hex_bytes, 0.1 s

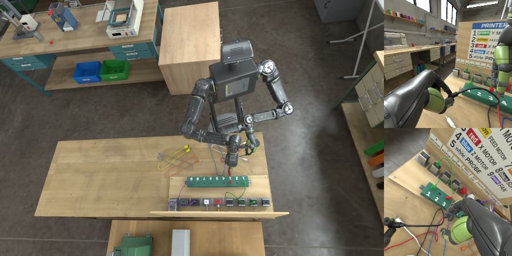R 70 1326 398, -7 96 29, -12 28 -95, 25, tips 15 27 125, 23 66 125, 6 67 125, -10 40 66, -21 39 59. L 182 1362 455, -34 70 -62, -68 27 68, 0, tips 15 -35 124, 16 -55 125, 7 -45 63, -10 -43 56, -22 -42 51. Base. Camera 1492, -13 89 44, 99 15 0

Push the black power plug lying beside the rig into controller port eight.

8A47DD8238C47A3830BDB8008008008008008008008008008008008008008008007B587984B88A8667C1FFF800800800800800800800800800800800800800800800800800800
